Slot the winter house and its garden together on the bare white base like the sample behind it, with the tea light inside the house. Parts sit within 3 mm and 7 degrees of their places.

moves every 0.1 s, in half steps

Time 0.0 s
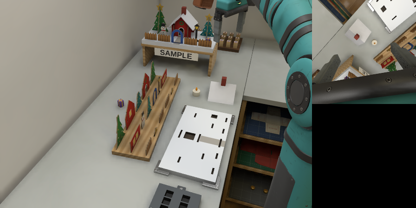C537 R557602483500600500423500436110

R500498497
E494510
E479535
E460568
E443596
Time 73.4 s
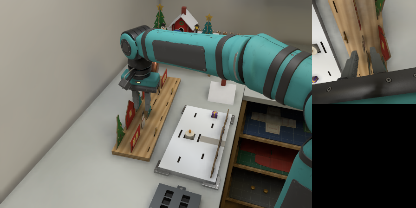C537 R483646441500600500404500527026

R501522498
R501536498
R501540498
R502538499
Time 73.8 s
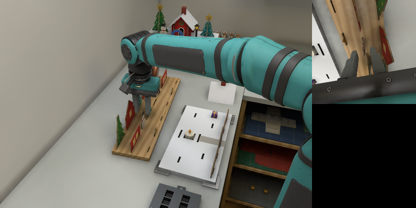C537 R483650440500600500404500527026

R502530499
R502518499
hold
hold
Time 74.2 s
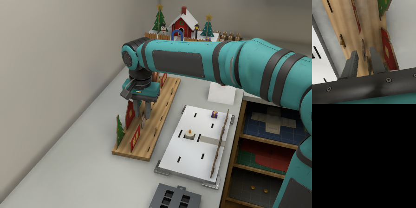C537 R483654441500600500404500527026

hold
R499498498500500500474
hold
hold
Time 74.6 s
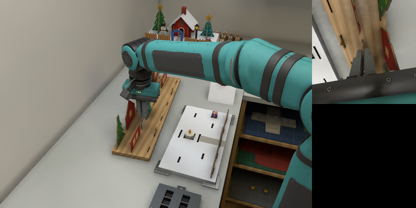C537 R483655441500600500404500527003

hold
R502496499
R502478499
R503458497
R517436487
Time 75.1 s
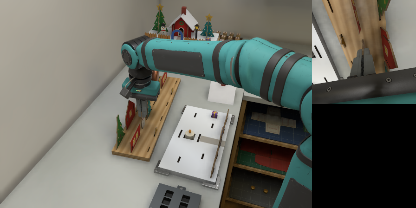C537 R483652441500600500404500527002

R534428474
R563438451500502500500
R589456432500504500500
R606476419500506500500
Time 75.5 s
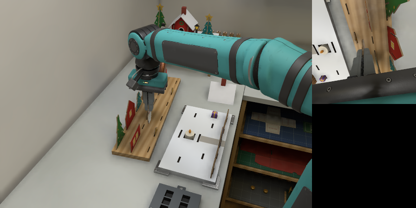C537 R491643435500600500404500527002

R613486414500506500500
R614492412500508500500
R616494413
R615494413499506498500
